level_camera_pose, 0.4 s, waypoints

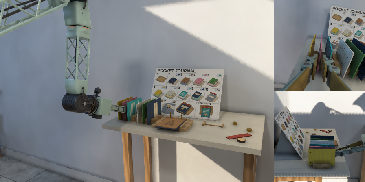R -102 345 1251, 50 33 80, 85 0 -53, 13. Base. Camera 423, -1 19 98, 100 4 0
R474586563550533580585500447013 B500500500

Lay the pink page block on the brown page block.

R475586564550534580585500447013
